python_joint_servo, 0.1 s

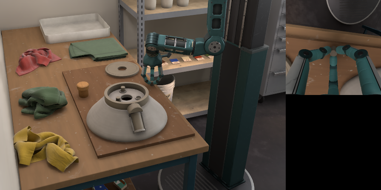R joints 37 -10 107 -40 -92 -97, 234 -203 844, 0 0 -100, 54 84 0, 14, tips 0 -15 152, 14 8 152, -14 8 152. Torso joints 788. Base. Camera 1088 1117 1673, -45 -74 -50, -86 52 0
arm.servo_j([0.643, -0.175, 1.861, -0.694, -1.612, -1.695])
arm.gripper.move(0.014)
arm.move_thumb(0.000, -0.015, 0.152)
arm.move_index(0.014, 0.008, 0.152)
arm.move_middle(-0.014, 0.008, 0.152)
torso.move(0.788)
base.move(0.000, 0.000, 0.000)

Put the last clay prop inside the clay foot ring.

arm.servo_j([0.617, -0.181, 1.969, -0.695, -1.668, -1.786])
arm.gripper.move(0.000)
arm.move_thumb(0.000, -0.011, 0.150)
arm.move_index(0.010, 0.005, 0.150)
arm.move_middle(-0.008, 0.004, 0.150)
